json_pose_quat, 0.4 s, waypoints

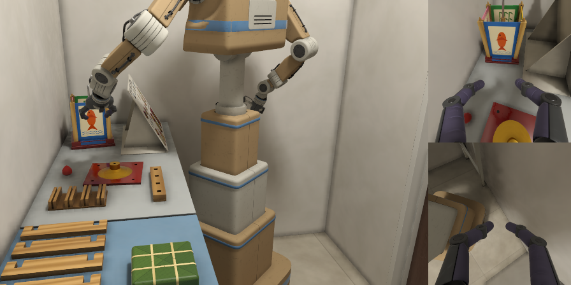R 121 -333 791, 41 -1 -91, 25 -96 12, 21, tips 0 -19 146, 0 19 147. L 305 427 969, 69 -34 -64, -45 -89 0, 55, tips 0 36 146, 0 -36 147. Base. Camera -850 1271 1341, 56 -76 -32, -80 -60 2
{"right": {"position": [0.121, -0.333, 0.791], "rotation": [0.033, 0.969, 0.135, 0.206], "gripper": 0.021, "thumb": [0.000, -0.019, 0.146], "index": [0.000, 0.019, 0.147]}, "left": {"position": [0.305, 0.427, 0.969], "rotation": [0.096, 0.880, -0.211, 0.414], "gripper": 0.055, "thumb": [0.000, 0.036, 0.146], "index": [0.000, -0.036, 0.147]}, "base": [0.000, 0.000, 0.000]}

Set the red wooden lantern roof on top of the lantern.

{"right": {"index": [0.000, 0.019, 0.146]}, "left": {"position": [0.180, 0.461, 0.890], "rotation": [0.089, 0.885, -0.189, 0.417], "gripper": 0.056, "thumb": [0.000, 0.037, 0.146], "index": [0.000, -0.036, 0.146]}}
